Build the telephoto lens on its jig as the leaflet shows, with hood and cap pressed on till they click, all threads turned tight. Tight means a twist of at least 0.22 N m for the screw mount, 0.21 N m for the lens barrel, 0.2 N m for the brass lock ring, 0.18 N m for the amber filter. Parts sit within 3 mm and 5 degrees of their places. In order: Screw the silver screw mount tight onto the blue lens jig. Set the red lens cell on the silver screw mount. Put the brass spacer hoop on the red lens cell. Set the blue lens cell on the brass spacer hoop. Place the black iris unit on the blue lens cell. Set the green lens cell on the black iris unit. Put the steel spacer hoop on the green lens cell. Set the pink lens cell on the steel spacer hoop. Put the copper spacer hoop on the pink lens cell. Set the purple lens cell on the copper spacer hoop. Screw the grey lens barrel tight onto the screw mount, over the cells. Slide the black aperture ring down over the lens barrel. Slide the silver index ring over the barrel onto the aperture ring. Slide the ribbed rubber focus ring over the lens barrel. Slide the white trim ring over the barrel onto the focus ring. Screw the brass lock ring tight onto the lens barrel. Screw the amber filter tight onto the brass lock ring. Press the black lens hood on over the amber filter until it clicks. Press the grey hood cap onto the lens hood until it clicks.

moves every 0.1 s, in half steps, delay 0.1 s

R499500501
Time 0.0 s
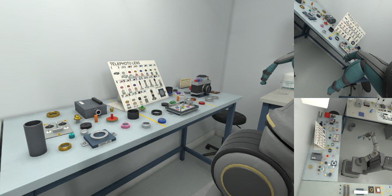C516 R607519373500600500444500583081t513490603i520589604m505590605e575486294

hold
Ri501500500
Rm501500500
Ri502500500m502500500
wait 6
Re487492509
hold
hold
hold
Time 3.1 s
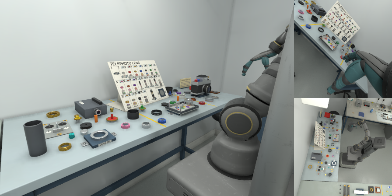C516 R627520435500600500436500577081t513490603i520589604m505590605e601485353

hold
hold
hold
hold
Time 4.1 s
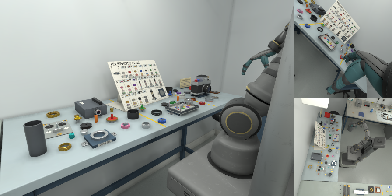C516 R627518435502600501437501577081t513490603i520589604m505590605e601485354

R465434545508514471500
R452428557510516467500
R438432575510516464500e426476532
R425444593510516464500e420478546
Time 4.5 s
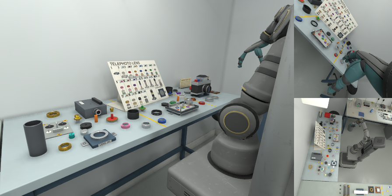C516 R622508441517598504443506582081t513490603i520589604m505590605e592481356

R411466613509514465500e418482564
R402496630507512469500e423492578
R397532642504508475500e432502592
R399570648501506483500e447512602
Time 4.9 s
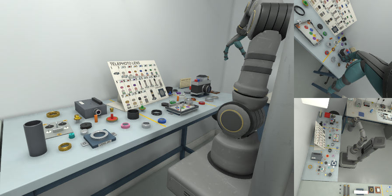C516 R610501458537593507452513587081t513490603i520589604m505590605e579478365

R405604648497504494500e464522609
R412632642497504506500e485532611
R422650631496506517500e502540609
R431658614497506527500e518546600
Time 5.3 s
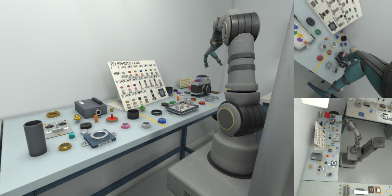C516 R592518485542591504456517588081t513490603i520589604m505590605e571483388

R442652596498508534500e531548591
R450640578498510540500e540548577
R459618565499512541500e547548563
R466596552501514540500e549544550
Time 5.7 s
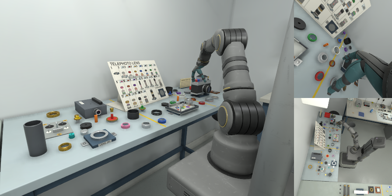C516 R583541500528596500458512590081t513490603i520589604m505590605e575489399

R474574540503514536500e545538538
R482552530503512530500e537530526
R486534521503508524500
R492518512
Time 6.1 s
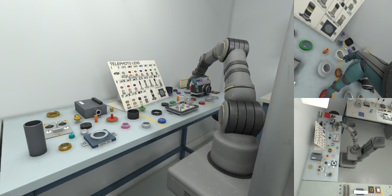C516 R577556507507600499464503593081t513490603i520589604m505590605e582496407

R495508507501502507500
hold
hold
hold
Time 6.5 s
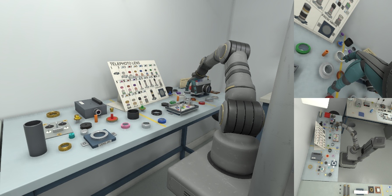C516 R576558509500600500466500594081t513490603i520589604m505590605e584497408

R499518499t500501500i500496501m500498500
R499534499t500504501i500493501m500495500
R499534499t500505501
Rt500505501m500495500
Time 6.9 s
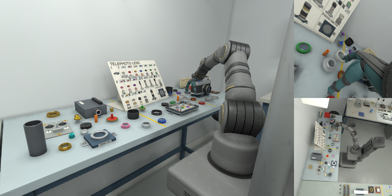C516 R576561509500600500466500594081t513492604i520583605m505587605e585498409

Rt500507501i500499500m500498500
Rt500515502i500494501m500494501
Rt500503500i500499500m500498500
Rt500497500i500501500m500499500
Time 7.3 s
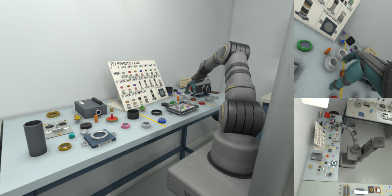C516 R576563509500600500466500594066t513502606i520579606m505582606e585498409

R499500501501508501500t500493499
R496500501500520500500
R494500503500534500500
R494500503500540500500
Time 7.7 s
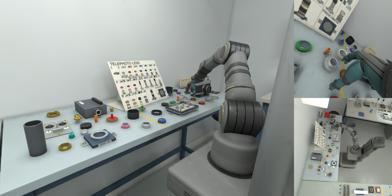C516 R576563509500600500469500595072t513497605i520582606m505582605e584497409

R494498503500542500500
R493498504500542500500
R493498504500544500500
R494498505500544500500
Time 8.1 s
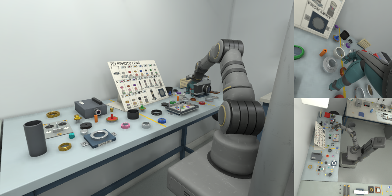C516 R574563509500600500495500600073t513497605i520582606m505582605e575495408

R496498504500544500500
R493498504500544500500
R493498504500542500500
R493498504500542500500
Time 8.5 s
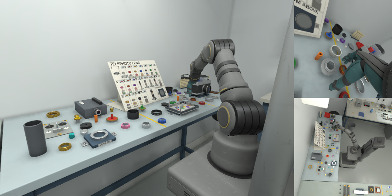C516 R574563510499600500518500598073t513497605i520582606m505582605e569495408

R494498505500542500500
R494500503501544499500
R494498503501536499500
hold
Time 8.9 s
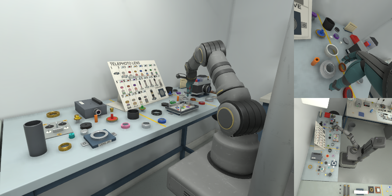C516 R573562511499600500541500591073t513497605i520582606m505582605e562498409

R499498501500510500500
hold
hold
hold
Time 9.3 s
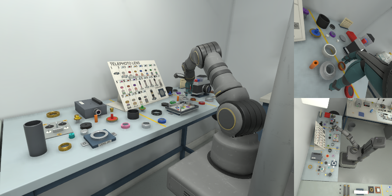C516 R572562511500600500550500587073t513497605i520582606m505582605e559499410

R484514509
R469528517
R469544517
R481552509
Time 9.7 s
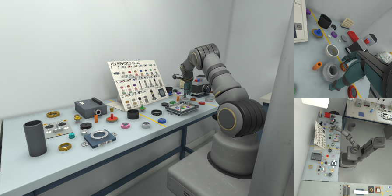C516 R569565512499600500550500587073t513497605i520582606m505582605e559500411

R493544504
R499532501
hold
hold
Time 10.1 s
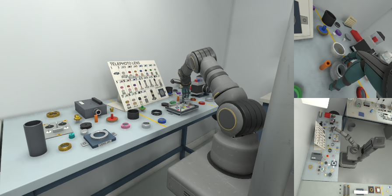C516 R568572513500600500550500587073t513497605i520582606m505582605e557504413

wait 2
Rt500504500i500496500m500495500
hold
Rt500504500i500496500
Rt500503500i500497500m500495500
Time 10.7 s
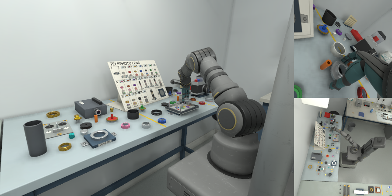C516 R568573513499600500550500587065t513500605i520578606m505578605e557504413

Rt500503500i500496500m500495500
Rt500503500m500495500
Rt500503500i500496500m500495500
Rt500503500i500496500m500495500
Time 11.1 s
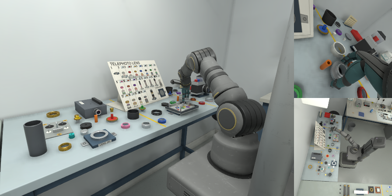C516 R568573513499600500550500587058t513503605i520574606m505573605e557504413

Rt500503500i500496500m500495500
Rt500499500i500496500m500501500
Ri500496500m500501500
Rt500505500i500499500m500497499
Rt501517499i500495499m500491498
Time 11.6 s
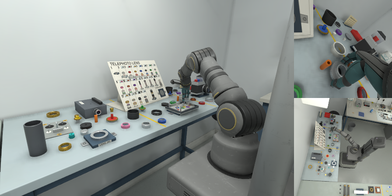C516 R568573513499600500550500587055t513503605i520570606m505571606e557504413

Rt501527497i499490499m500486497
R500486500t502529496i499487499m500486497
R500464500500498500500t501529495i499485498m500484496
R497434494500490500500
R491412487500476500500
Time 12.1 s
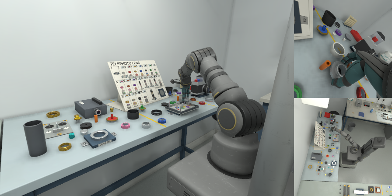C516 R568570513499600500549500587051t513506605i520569605m505569605e558502412

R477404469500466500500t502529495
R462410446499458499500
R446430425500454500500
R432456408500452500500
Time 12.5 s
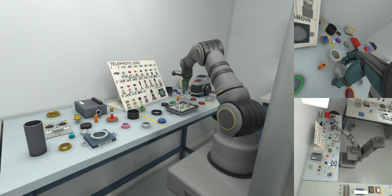C516 R564555507500600500532500595051t513506605i520569605m505569605e561492403

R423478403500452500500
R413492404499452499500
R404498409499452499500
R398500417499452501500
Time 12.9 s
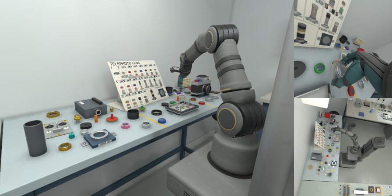C516 R551551492500600501505499600051t513506605i520569605m505569605e564483389

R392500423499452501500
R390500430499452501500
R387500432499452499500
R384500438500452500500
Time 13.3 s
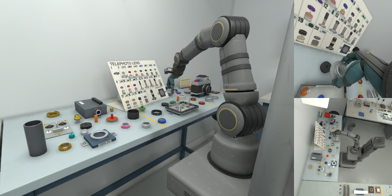C516 R535551480500600500480500598051t513506605i520569605m505569605e565481383

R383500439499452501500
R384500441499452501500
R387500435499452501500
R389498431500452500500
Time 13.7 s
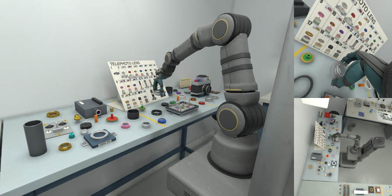C516 R516551470500600500454500589051t513506605i520569605m505569605e564480381

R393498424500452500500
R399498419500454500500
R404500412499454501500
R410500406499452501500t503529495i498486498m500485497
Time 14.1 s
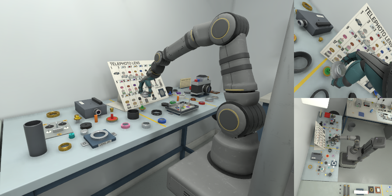C516 R498551458500600500432500573051t513506605i520569605m505569605e562480380

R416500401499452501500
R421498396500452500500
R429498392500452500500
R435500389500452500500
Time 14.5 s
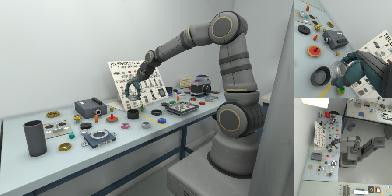C516 R483551441500600500415500552051t514506605i520569605m505568605e561480378

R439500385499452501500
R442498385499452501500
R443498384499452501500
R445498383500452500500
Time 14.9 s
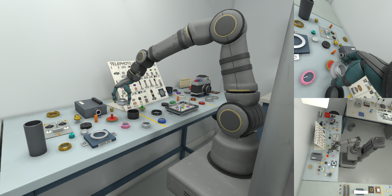C516 R472551422500600500404500526051t514506605i520569605m505568605e560480376

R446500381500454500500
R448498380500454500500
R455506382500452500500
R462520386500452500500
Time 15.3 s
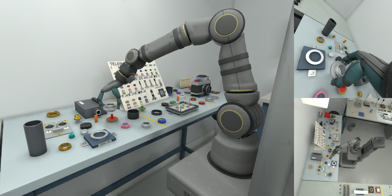C516 R462551400500600501400500496051t514506605i520569605m505568605e557480375

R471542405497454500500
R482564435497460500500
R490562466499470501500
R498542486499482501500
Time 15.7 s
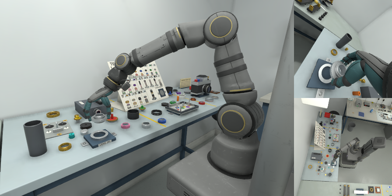C516 R457558385500600500404500471051t514506605i520569605m505568605e552483379

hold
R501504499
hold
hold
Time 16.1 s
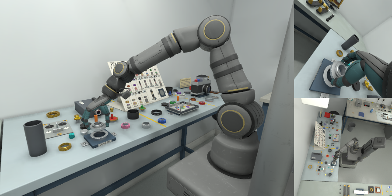C516 R457562384500600500406500466051t514506605i520569605m505568605e551483381

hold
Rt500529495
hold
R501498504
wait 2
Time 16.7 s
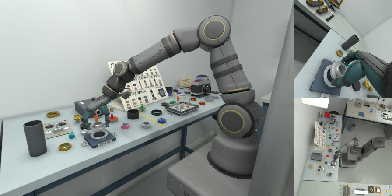C516 R457562384500600500406500466051t513506605i520569605m505569605e551483381

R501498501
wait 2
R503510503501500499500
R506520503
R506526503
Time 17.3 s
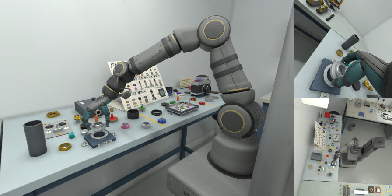C516 R458563384500600500406500466051t513506605i520569605m505569605e551484381

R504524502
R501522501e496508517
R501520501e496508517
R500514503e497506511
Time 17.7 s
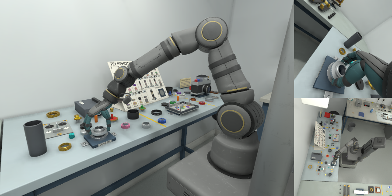C516 R458567384500600500406501466051t513506605i520569605m505569605e550484382

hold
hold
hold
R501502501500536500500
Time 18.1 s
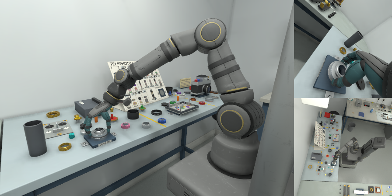C516 R458568384500600500406500466050t513506605i520569605m505568605e550485384

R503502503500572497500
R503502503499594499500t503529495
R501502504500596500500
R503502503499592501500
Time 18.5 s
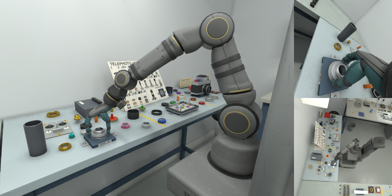C516 R458568384501600500400501502051t511506605i520569605m506569605e551482376

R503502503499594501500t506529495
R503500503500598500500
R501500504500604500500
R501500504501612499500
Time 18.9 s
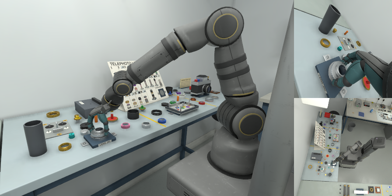C516 R458568384500600499415501552051t512506605i520569605m506569605e549482364

R504500504503622500500
R504500504501630499500t506529495m498482496
R503498503500632500500
R504498502500632500500
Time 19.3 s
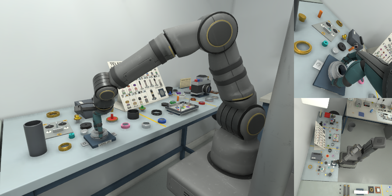C516 R458568385500600500467500594051t513506605i520569605m506570606e541486356

R503498500500632500500
R503498500500632500500
R503498500500622500500
R503498500500586500500
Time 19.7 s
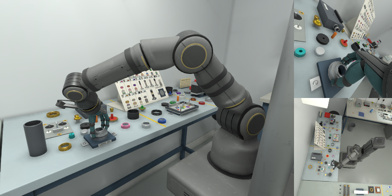C516 R458568385500600500540500592051t513505605i520569605m505569606e527496352

hold
hold
hold
hold
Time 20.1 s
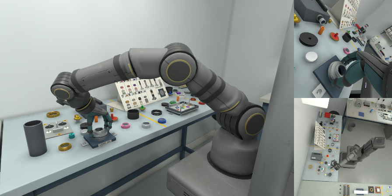C516 R459568385500600501564500577051t513505605i520569605m505569606e520504353

R501498501499498499500t503521498i499491499m500488497
R501498501500496500500t501506500i500497500m500497499
R501498501500492500500t500499500i500501500m500501500
R501498501499482501500t500499500i500501500m500502500
R501498501499450501500t500498500i500502500m500503500
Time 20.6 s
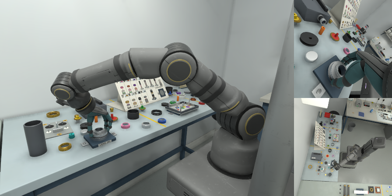C516 R459568385500600501561500579054t514504605i520570605m505570606e521503352

R501500501500414500500t500498500i500502500m500503500
R500498500500386500500t499495500i500507500m500507500
R500498500500374500500t499494500i500508500m500508500
R501498499500370500500t499496500
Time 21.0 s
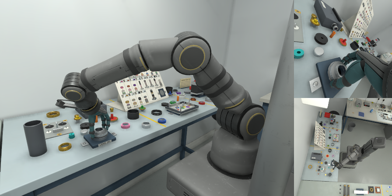C516 R459568385500600500527500596060t514501605i520573605m505574606e528496351

R501500499500370500500t499500500
R501500499500370500500
R501500499500374500500t500502500
R501500499500384500500
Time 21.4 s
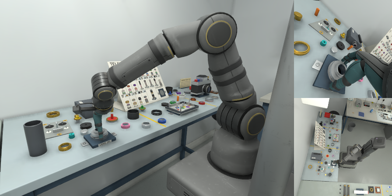C516 R459568385501600500454501589069t513498605i520579605m505580606e542485356

R501498501499396501500
R500498503500406503500
R498496504500412503500
R498496504500416503500
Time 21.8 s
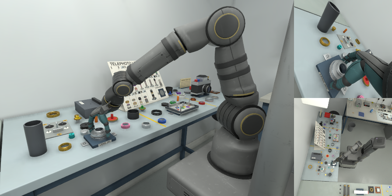C516 R459569384501600500408501538068t513499605i520579605m505580606e550481366

R498498504500418500500
R498498504499406501500
R496496501499392501500
R497494500497380503500
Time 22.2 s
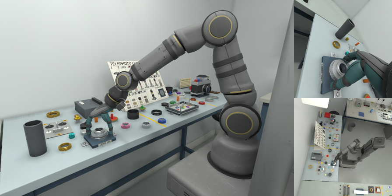C516 R459569385502600501401502490068t513499605i520579605m505580606e550483378

R497494500497374503500
R499496501496370501500
R500498503497368500500
R500500503497370500500
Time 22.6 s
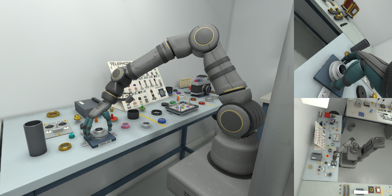C516 R458568384500600501425501433068t513499605i520579605m505580606e546489390

R503500503499370501500
R503500503500372500500
R503500503500374500500
R501500501500406497500
